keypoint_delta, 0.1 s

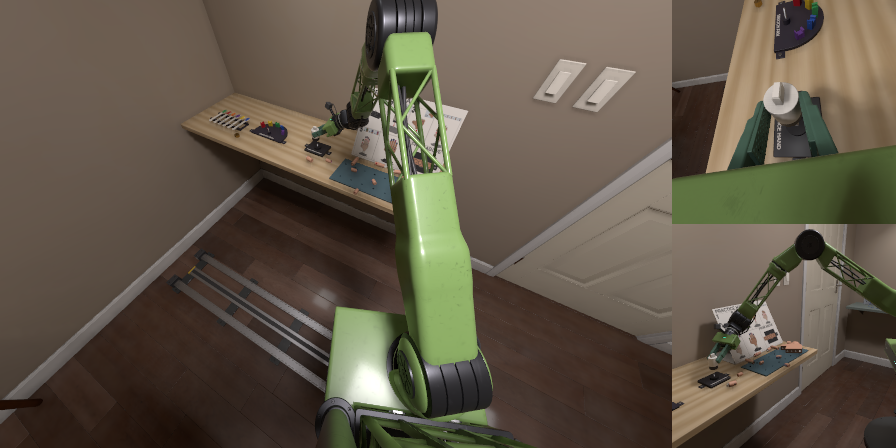R -100 629 980, -79 55 29, 35 2 94, 36. Base. Camera 725, 0 82 58, 100 0 0

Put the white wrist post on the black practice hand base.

R501506502513499533487498466 B500500500
